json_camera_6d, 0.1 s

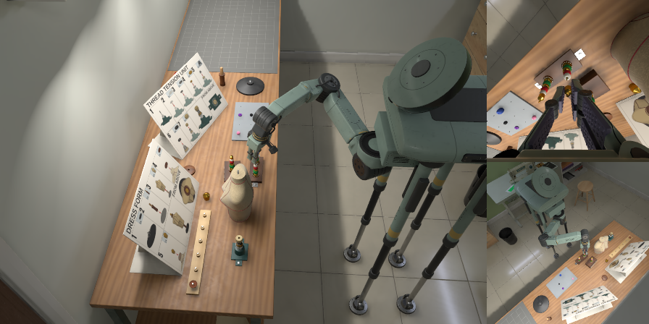R 44 -21 1663, -14 54 83, -67 56 -48, 11. Base. Camera 1360, -2 -66 -75
{"arm": {"position": [0.044, -0.021, 1.663], "rotation": [0.726, 0.624, -0.287, -0.673, 0.563, -0.480], "gripper": 0.011}, "base": [0.000, 0.000, 0.000]}

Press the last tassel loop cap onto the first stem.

{"arm": {"position": [0.046, -0.020, 1.663], "rotation": [0.727, 0.624, -0.287, -0.673, 0.563, -0.480], "gripper": 0.000}, "base": [0.000, 0.000, 0.000]}
